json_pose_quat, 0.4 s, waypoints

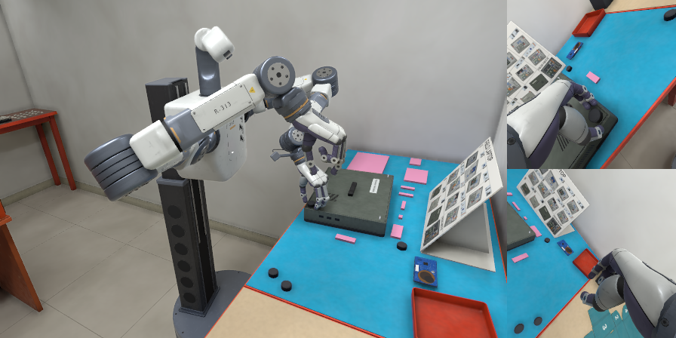R 460 -340 337, 0 0 -100, 98 18 0, 15, tips 15 25 125, 15 68 125, 6 43 74, -10 41 66, -22 39 60. L 396 -29 69, -1 0 -100, -85 52 0, 39, tips 15 -20 124, 24 -73 125, 6 -74 125, -10 -40 63, -21 -40 57. Base. Camera 520 -978 628, -30 86 -41, 95 30 -5
{"right": {"position": [0.460, -0.340, 0.337], "rotation": [0.000, 0.641, 0.767, 0.000], "gripper": 0.015, "thumb": [0.015, 0.025, 0.125], "index": [0.015, 0.068, 0.125], "middle": [0.006, 0.043, 0.074], "ring": [-0.010, 0.041, 0.066], "little": [-0.022, 0.039, 0.060]}, "left": {"position": [0.396, -0.029, 0.069], "rotation": [0.004, 0.489, -0.873, -0.001], "gripper": 0.039, "thumb": [0.015, -0.020, 0.124], "index": [0.024, -0.073, 0.125], "middle": [0.006, -0.074, 0.125], "ring": [-0.010, -0.040, 0.063], "little": [-0.021, -0.040, 0.057]}, "base": [0.000, 0.000, 0.000]}

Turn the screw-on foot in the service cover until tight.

{"right": {"thumb": [0.015, 0.026, 0.125], "middle": [0.006, 0.043, 0.075], "little": [-0.021, 0.039, 0.060]}, "left": {"position": [0.395, -0.029, 0.068], "rotation": [0.003, 0.803, -0.596, -0.002], "gripper": 0.036, "thumb": [0.015, -0.021, 0.124], "index": [0.023, -0.073, 0.125], "middle": [0.006, -0.073, 0.125], "ring": [-0.010, -0.040, 0.065], "little": [-0.021, -0.040, 0.059]}}
